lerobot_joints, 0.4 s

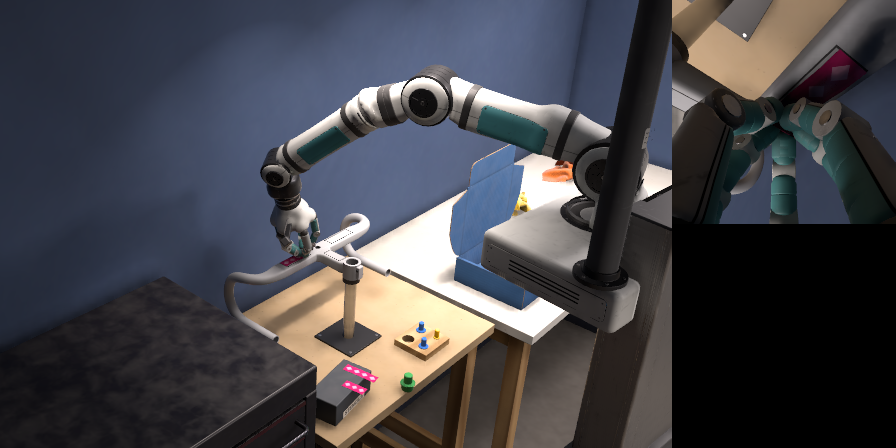R joints -23 73 57 -21 57 46, 704 187 234, 4 -31 -95, 98 -18 10, 12, tips 0 -14 147, 7 -2 146, 9 11 147, -7 10 146, -11 -4 147. Torso joints 970. Base. Camera -636 1321 1251, 65 -60 -47, -66 -75 4
{"j1.pos": -22.5, "j2.pos": 72.8, "j3.pos": 57.0, "j4.pos": -20.9, "j5.pos": 56.9, "j6.pos": 46.4, "grip.pos": 7, "thumb_x.pos": 0.0, "thumb_y.pos": -14.3, "thumb_z.pos": 146.5, "index_x.pos": 7.1, "index_y.pos": -2.2, "index_z.pos": 145.6, "middle_x.pos": 8.8, "middle_y.pos": 11.5, "middle_z.pos": 146.9, "ring_x.pos": -7.4, "ring_y.pos": 10.2, "ring_z.pos": 146.0, "little_x.pos": -10.8, "little_y.pos": -3.6, "little_z.pos": 146.9, "t1.pos": 970.3, "forward.pos": 0.0, "left.pos": 0.0, "turn_left.pos": 0.0}

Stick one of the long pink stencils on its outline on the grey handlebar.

{"j1.pos": -23.0, "j2.pos": 73.6, "j3.pos": 56.3, "j4.pos": -22.6, "j5.pos": 57.6, "j6.pos": 47.9, "grip.pos": 5, "thumb_x.pos": 0.0, "thumb_y.pos": -12.9, "thumb_z.pos": 145.9, "index_x.pos": 6.5, "index_y.pos": -1.9, "index_z.pos": 145.6, "middle_x.pos": 7.8, "middle_y.pos": 10.3, "middle_z.pos": 146.0, "ring_x.pos": -7.0, "ring_y.pos": 9.0, "ring_z.pos": 145.4, "little_x.pos": -8.2, "little_y.pos": -2.8, "little_z.pos": 145.7, "t1.pos": 970.3, "forward.pos": -0.2, "left.pos": 0.2, "turn_left.pos": 0.0}
